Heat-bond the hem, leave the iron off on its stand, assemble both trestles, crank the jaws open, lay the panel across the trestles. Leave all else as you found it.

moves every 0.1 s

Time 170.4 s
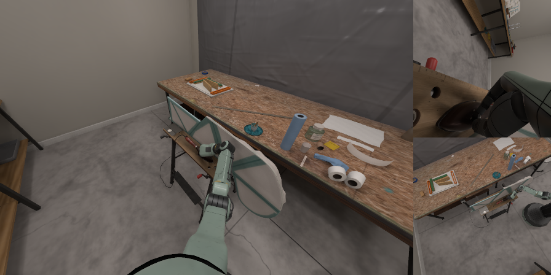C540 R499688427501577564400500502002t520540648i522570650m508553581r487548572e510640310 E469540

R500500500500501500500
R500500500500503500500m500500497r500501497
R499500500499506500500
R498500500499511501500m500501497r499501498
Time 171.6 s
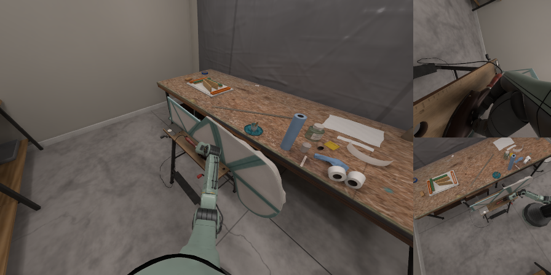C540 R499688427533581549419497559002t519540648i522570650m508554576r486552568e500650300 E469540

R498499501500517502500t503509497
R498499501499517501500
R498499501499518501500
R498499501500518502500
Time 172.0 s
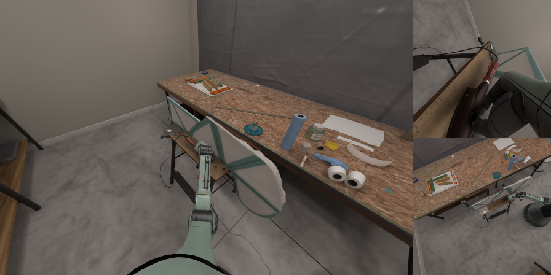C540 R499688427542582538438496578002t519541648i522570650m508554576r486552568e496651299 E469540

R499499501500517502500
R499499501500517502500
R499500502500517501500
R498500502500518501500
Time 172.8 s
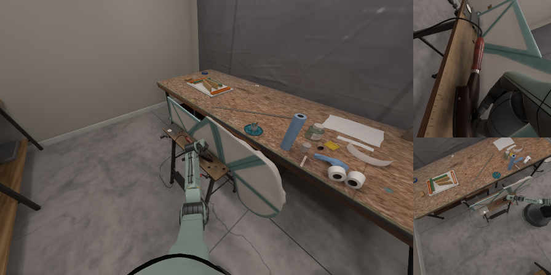C540 R499688428550585514486492599002t519541648i522570650m508554576r486552568e487646305 E469540

R499499502501517501500
R499499501501515501500
R499499501501513501500
R499499501500508501500
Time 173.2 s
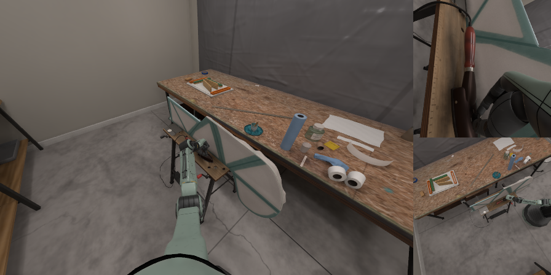C540 R498687428551586504508491599002t519541648i522570650m508554576r486552568e484642309 E469540

R499500500500504501500
R500500500t504509498
hold
hold
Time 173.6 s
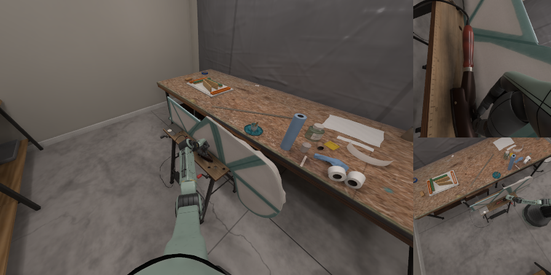C540 R499687428550586503510491599002t519541648i522571650m508554576r486552568e483640311 E469540

hold
Rt502504499i501495499
Rt500500499i500499500
Rt500499500i500501500
hold
Rt500499500i500501499
Ri500501500
Rt500495500i499505500m500500501r500500501
Rt500493500i498508500m500500502r500498505
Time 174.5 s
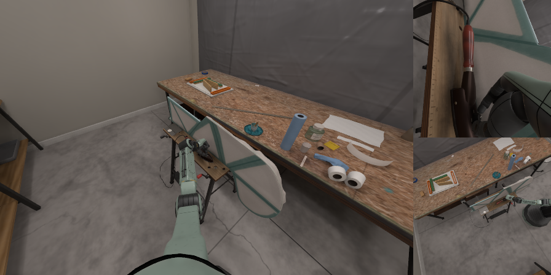C540 R498687428550586503510491599009t519536648i521575650m508554576r486552568e483640311 E469540

Rm500499508r501497508
Rm500499505r501497508
Rt501499501m500499508r500499506
Rm500500506r500500504
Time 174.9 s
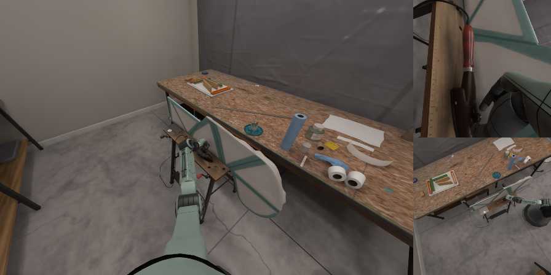C540 R499687428550586503510491599016t519531648i520581650m508552585r486548578e483641311 E469540

R497495500m500500506
R492487499
R489481499501502502500t500497500i500503500
R489481497503505505500
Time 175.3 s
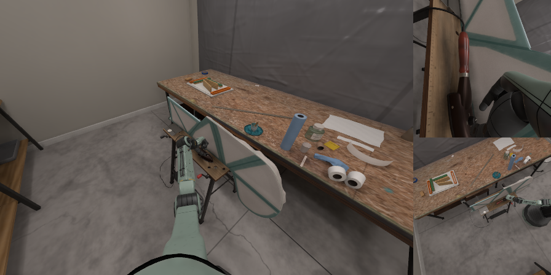C540 R495682428548588503512490599018t520530649i520582650m508552589r487549579e482640311 E469540

R492484497505507509500
R495489496507508511500t500495500i499504500
R496491496507510512500t500497500i499502500
R496492496507510513500t500495500i499505500
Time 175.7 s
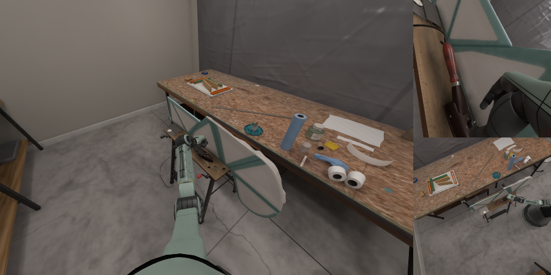C540 R492677426533594507527483595024t519526649i519586650m508552589r487549579e482642309 E469540

R496492496507510513500t500499500i500501500
R496492495507510513500t500496500i500504500
R496491495507509512500t500498500i500501500
R497493496507509511500t500495500i500505500
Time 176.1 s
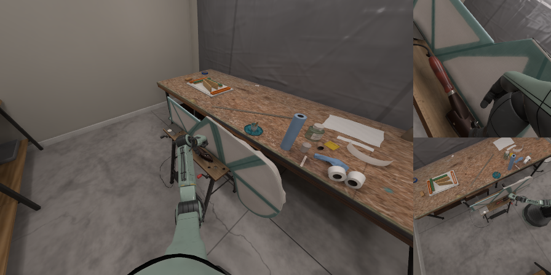C540 R489673424516598515544480587029t519522649i519589650m508552589r487549579e483645306 E469540

R498495497505507508500t500499500i500502500
R499497498503504505500t500496500i500504500
R499499499t500493500i500506500
Rt500490500i500509500
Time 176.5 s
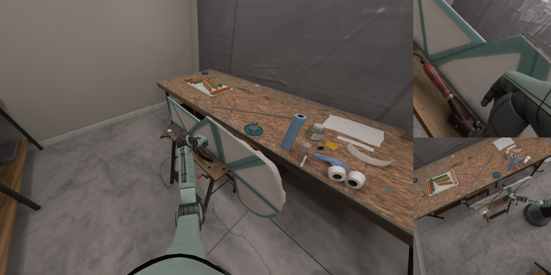C540 R489672424511598518550479584039t519516649i519596650m508552589r487549579e484646304 E469540

Ri500507500
Ri500504500
hold
Rt500499500i500502500m499500501
Rt500494501i502508501m499501514r500499506
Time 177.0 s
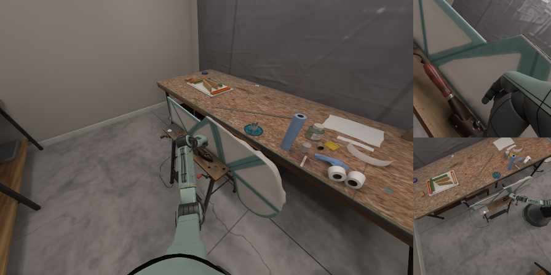C540 R489672424511598518550479584048t519510649i519603650m508552590r487549580e484646304 E469540

Rt500486501i504516501m498513538r499502531
Rt500481499i506516500m498546554r498526557
Rt500484497i506514497m498568542r497566556
Rm499557519r499567532
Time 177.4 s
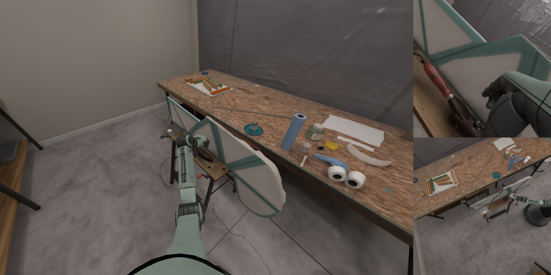C540 R489672424511598518550479584105t519490648i526621650m505608650r484593646e484646304 E469540

Rm500526502r500543507
Rm500510500r500518498
Rm500504500r500511498
hold
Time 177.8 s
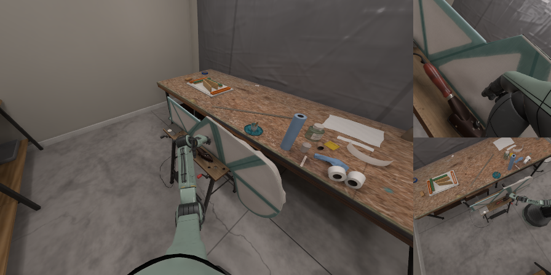C540 R489672424511598518550479584115t519488647i527620651m505625650r484625645e484646304 E469540

Rr500503500
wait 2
R499504504500501501500t500502501i500503499m500497500r500498500
R497508508499501503500t500504502i500501500m500498500
R496510510499501503500i500500499m500495500r500496500
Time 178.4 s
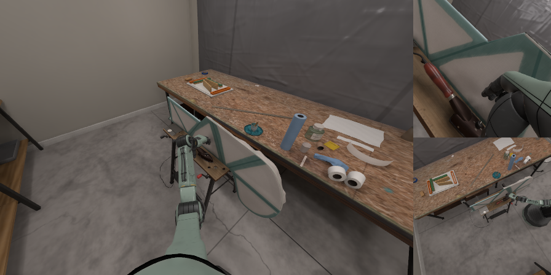C540 R488674426509598517551481584114t519489648i527620651m505624650r484624646e484645306 E469540

R497509511499501502500t500509502i500501500m500500501r500495500
R497510510499501502500t500502500i500502499m500499500r499500500
R497509509499501503500t500503500i500498500m500497500r500498500
R496510509499501503500t500502499i500496500r500496500
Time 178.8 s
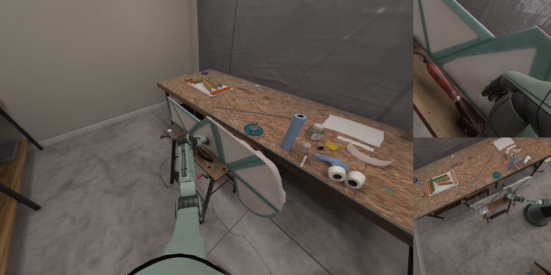C540 R486679430506599515553485583107t519495649i527620650m505621650r484622646e483641310 E469540

R497510510500501502500i500495500m500496500
R498512508500501502500t500503500i500496500m500496500r500495500
R499514506t500502500i500496500m500496500r500495500
R500516505500500501500t500502500m500496500
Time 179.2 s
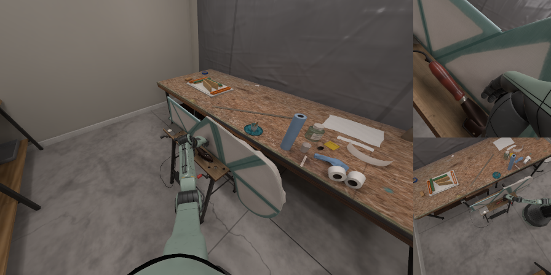C540 R485684434503599514555487583097t519499649i527614650m505616650r484615646e483638313 E469540

R501518503t500505501m500499500
R502517502t500513501i500495501m500497500
R502515502499500501500t500500499i500499500
R501512501497500502500t500501500i500499500m500499500
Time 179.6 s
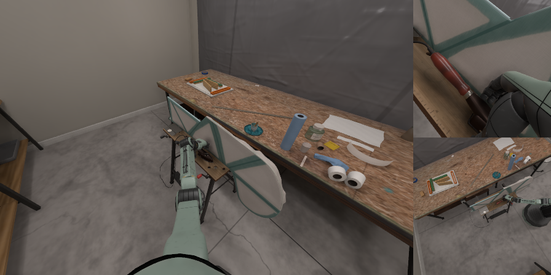C540 R486692435502599513555488583085t519507649i527610651m505613650r484613646e483636315 E469540

R501509501496500503500t500494499i500501499m500499500r500499500
R501509501495500503500
R501507501495500503500t500500499m500499500r500499500
R501503501t500503500i500497500m500496500r500496500
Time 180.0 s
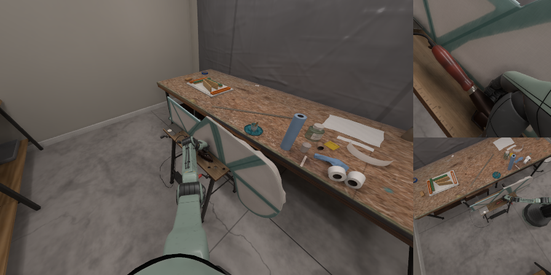C540 R486696435498600505555497583090t519502648i527611650m505612650r484612646e484631319 E469540

R501501501t500505501m500498500r500493500
R502500502t501516501i500490501m500495500r500493500
Rt501521499i500488500m500494499r500495500
R502500502t501528497i500484500m500492499r500497500
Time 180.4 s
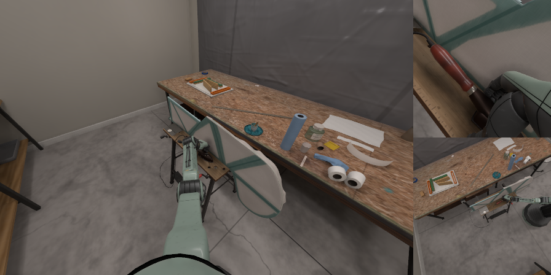C540 R486696436497600505555497583067t520518649i527602650m505606650r484605645e485630320 E469540

R502500502t501524496i500485499m500492499r500498500
R502500501t501519496i500483498m500488499r500498500
Rt502520494i500483497m500486499r500494500
Ri499488497m500486498r500492500
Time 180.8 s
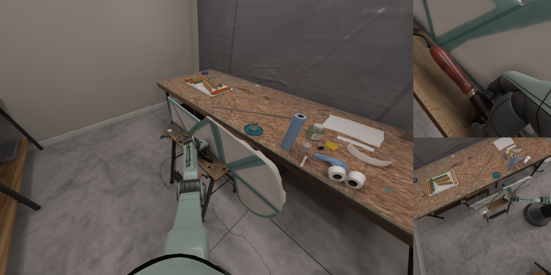C540 R487696436498600505555497583041t521533647i528588650m505599650r484600646e485630320 E469540

Rt502525492i499485497m500482497r499491500
Rr500490500
Rt501526491i499485497m501483497r500495499
Rt501528491i499487497r500496499
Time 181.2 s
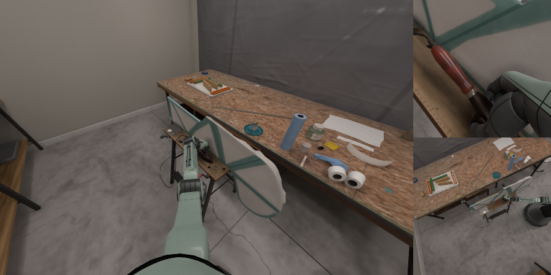C540 R487696436497600505555497583040t522531648i527585649m504596650r484593646e485630320 E469540

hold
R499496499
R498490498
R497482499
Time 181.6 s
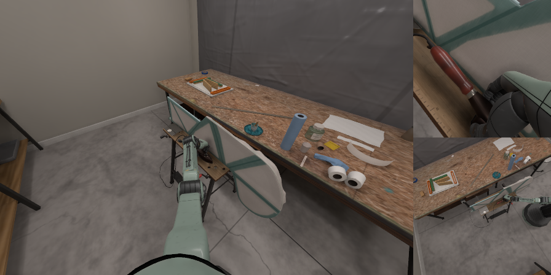C540 R486694435497600505555498583040t521531648i527585649m504596650r483592645e485631319 E469540

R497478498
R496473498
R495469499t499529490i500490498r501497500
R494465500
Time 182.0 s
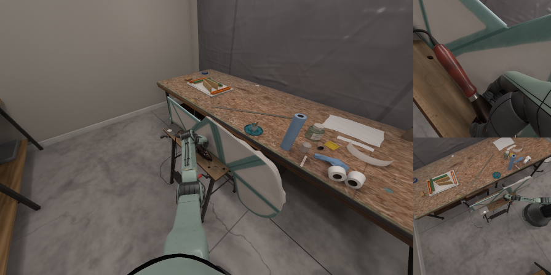C540 R485682435497600505555497583038t522532648i527582649m505596650r484592645e484632318 E469540

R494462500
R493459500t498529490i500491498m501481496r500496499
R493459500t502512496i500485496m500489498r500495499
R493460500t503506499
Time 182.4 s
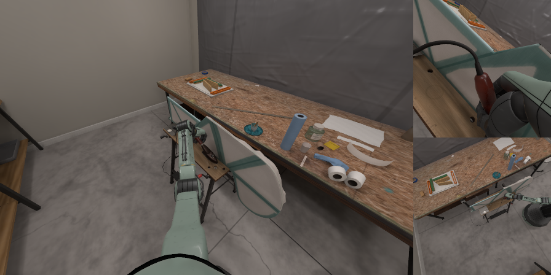C540 R482665435497600506555497583000t521557640i527570646m505578647r484588645e482629320 E469540

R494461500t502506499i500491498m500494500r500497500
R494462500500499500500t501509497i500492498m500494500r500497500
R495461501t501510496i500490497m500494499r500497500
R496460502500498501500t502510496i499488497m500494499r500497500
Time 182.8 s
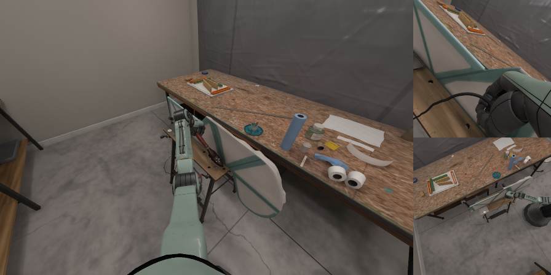C540 R479648435497600506554497584000t521558641i527569647m505572647r484584645e481624324 E469540

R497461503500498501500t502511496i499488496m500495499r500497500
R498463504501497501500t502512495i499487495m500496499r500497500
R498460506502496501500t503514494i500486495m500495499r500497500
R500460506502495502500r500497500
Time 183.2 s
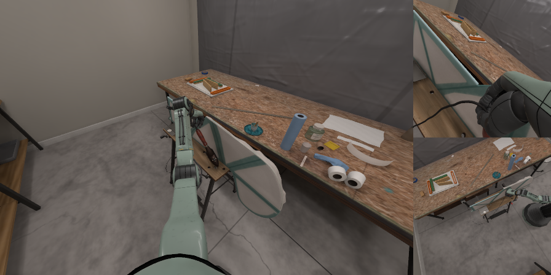C540 R478632438495600508550496587000t520558642i527568648m505569648r484580645e481617328 E469540

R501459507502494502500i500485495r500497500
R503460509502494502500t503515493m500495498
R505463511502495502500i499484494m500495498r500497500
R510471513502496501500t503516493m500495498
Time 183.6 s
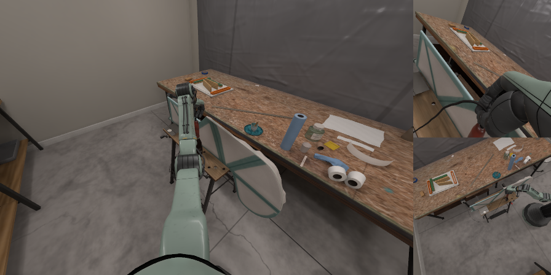C540 R480616442491599510542494590000t520558643i527568649m505568648r484577645e483607333 E469540

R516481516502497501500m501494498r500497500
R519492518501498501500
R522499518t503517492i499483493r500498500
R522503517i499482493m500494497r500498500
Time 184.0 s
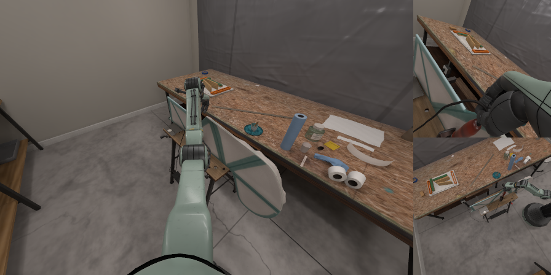C540 R488614450490599510540495592000t520559643i527568649m506568649r484574645e489598337 E469540

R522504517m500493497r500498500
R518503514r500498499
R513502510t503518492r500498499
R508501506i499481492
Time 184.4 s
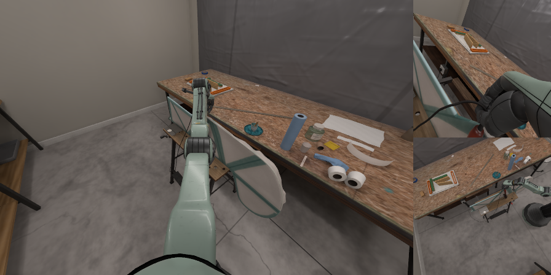C540 R495616456490599510540495592000t520558644i527568650m506565648r484571644e493591339 E469540

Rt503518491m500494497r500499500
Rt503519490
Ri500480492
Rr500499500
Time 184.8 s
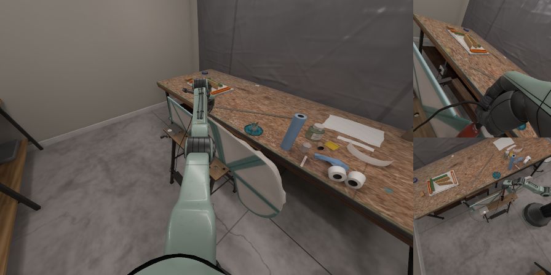C540 R495616456490599511540494591000t520558644i527568650m505565648r484571644e493590339 E469540

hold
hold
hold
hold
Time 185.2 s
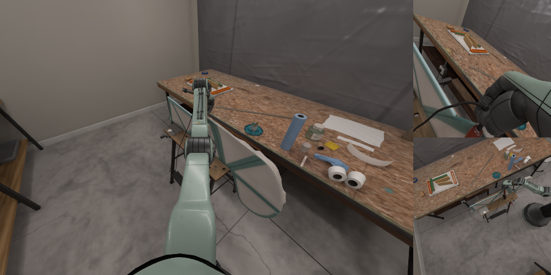C540 R495617456490599511540494591000t520558644i528567650m505565648r484570644e493591339 E469540

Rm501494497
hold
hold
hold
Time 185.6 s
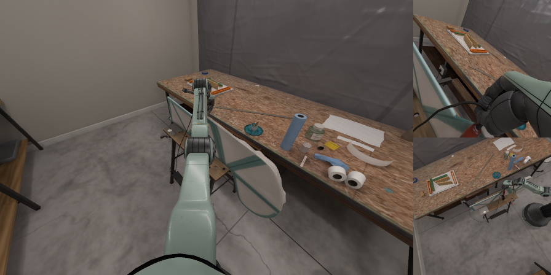C540 R495616456490599511540494591000t520558644i528567650m506565648r484570644e493591339 E469540

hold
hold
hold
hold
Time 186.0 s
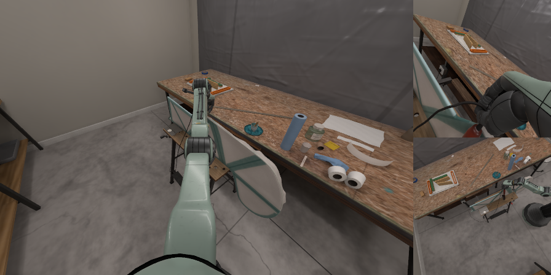C540 R495616456490599511540494591000t520558644i528567650m506565648r484570644e493591339 E469540

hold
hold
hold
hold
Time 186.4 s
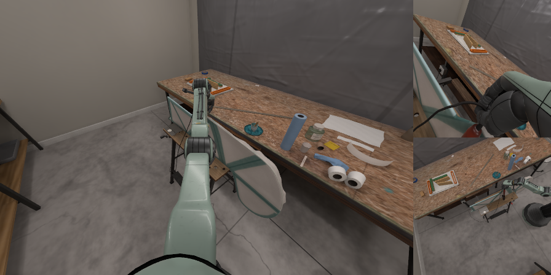C540 R495616456490599511540494591000t520558644i528567650m506565648r484570644e493591339 E469540

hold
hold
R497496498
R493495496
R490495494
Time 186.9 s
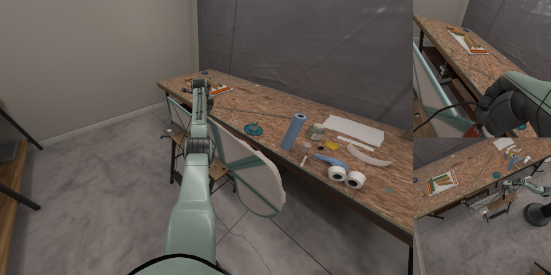C540 R494616456490599511540494591000t520558644i528567650m506565648r484570644e492591339 E469540

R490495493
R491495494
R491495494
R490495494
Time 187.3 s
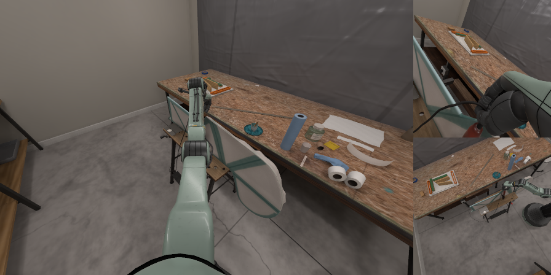C540 R490614453490599511540494591000t520558644i528568650m506566648r484570644e490594338 E469540

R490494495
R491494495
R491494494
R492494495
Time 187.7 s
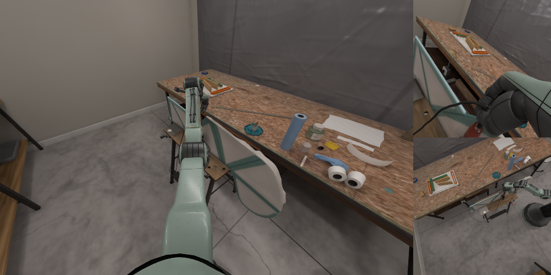C540 R485613451490599511540493591000t520558644i528568650m506566649r484570644e488596337 E469540

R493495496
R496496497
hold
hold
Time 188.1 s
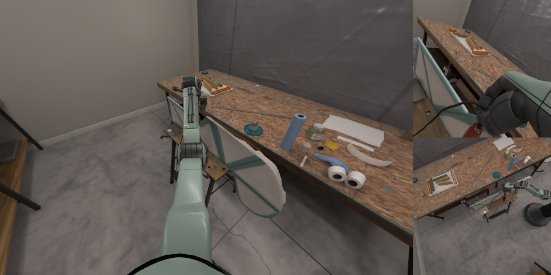C540 R484612450490599511540494591000t520558644i528568650m506566649r484570644e487596337 E469540

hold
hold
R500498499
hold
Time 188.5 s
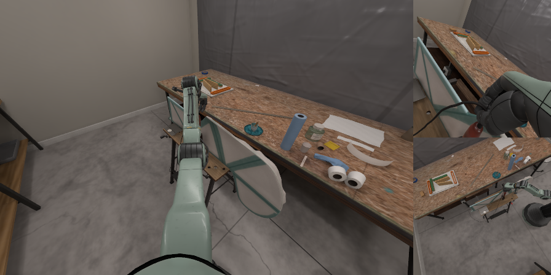C540 R484612450490599511540494591000t520558644i528568650m506566649r484570644e487596337 E469540

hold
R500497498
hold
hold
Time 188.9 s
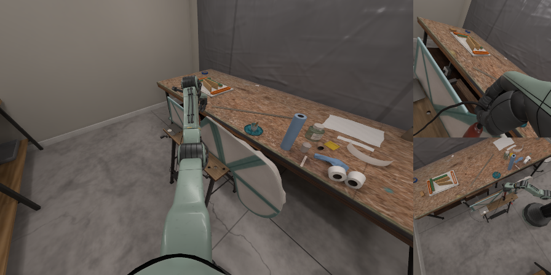C540 R484612450490599511540494591000t520558644i528568650m506566649r484570644e487596337 E469540

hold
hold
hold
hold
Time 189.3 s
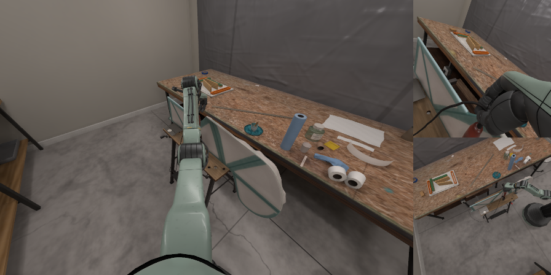C540 R484612450490599511540494591000t520558644i528568650m506566649r484570644e487596337 E469540

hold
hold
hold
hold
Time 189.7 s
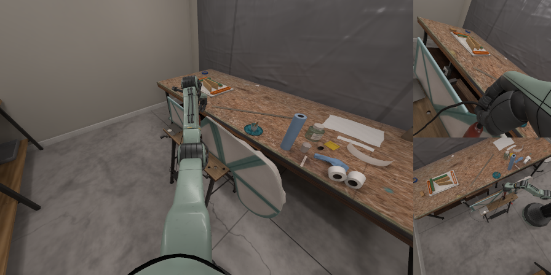C540 R484612450490599511540494591000t520558644i528568650m506566649r484570644e487596337 E469540

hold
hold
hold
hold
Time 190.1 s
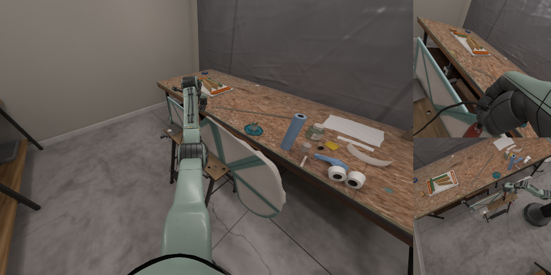C540 R484612450490599511540494591000t520558644i528568650m506566649r484570644e487596337 E469540

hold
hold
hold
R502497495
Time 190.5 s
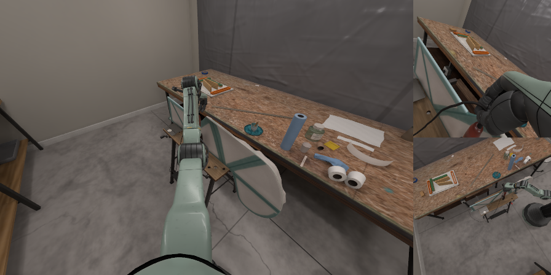C540 R484612450490599511540494591000t520558644i528568650m506566649r484570644e487596337 E469540

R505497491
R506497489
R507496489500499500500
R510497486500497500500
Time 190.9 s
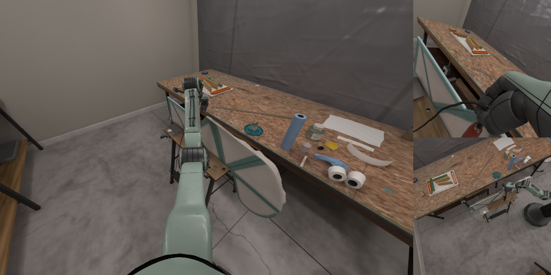C540 R486612446490599511540493592000t520558644i528568650m506566649r484570644e488601336 E469540

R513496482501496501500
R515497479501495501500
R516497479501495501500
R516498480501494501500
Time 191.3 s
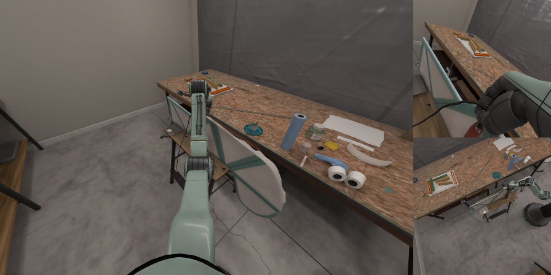C540 R492611438488598513533491594000t520558644i528568650m506566649r484570644e493610332 E469540

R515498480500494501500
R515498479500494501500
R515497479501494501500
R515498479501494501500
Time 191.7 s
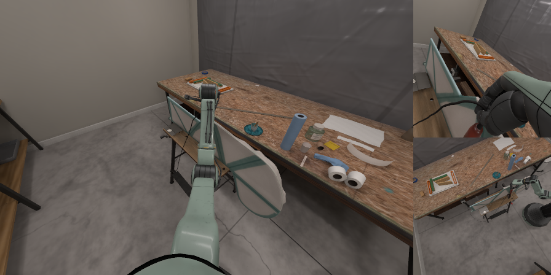C540 R498611429486598514525490596000t520559644i528568650m506566649r484570644e499618328 E469540

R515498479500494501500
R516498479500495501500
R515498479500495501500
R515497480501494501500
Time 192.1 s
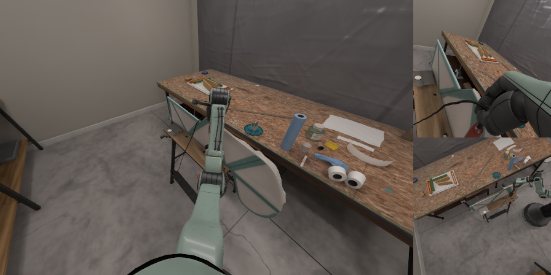C540 R505611420484598515517488598000t520559644i528568650m506566649r484570644e506623324 E469540

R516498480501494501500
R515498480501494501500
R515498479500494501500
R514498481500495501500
